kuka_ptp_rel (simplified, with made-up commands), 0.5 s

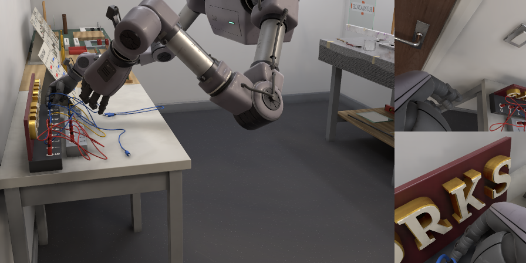R joints 13 42 65 51 -40 54, 550 -601 81, 46 51 -73, 53 -82 -23, 0, tips 12 36 124, 21 57 126, 5 44 64, -12 43 57, -28 39 52. L joints 29 38 112 84 -100 69, 498 250 369, -33 -83 -46, -84 2 55, 96, tips 15 12 123, 26 -105 124, 5 -106 125, -16 -106 122, -40 -102 103. Torso joints 586. Base. Camera 732 1380 648, -36 -87 -34, -93 38 0

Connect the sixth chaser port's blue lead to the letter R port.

R: PTP_REL {A1 0.40, A2 -0.30, A3 -0.76, A4 0.11, A5 0.21, A6 -0.64}
R: GRIP(0.3)
R: SET_thumb({thumb_x 0.8, thumb_y -1.1, thumb_z -0.1})
R: SET_index({index_x 0.0, index_y 2.8, index_z 1.8})
R: SET_middle({middle_x 0.0, middle_y 0.4, middle_z 2.0})
R: SET_ring({ring_x -0.1, ring_y -1.0, ring_z 2.1})
R: SET_little({little_x 0.0, little_y -1.0, little_z 2.3})
